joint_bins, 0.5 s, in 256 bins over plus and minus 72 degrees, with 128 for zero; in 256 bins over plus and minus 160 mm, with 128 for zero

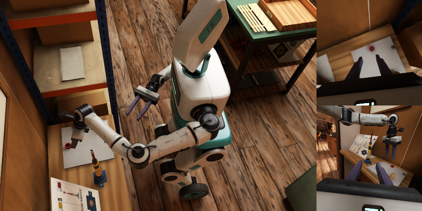R joints -19 35 -30 141 -144 21 -18, 342 6 140, 60 80 -10, 80 -60 0, 52. L joints 86 20 -84 71 -108 78 44, 639 101 109, 33 -4 -94, -12 -99 0, 52. Torso joints 254. Base. Camera 387 796 1311, -12 -58 -81, -99 14 5

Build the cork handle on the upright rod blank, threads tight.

128 128 128 128 128 128 128 104 122 112 126 98 127 117 114 103 128 128 128 128
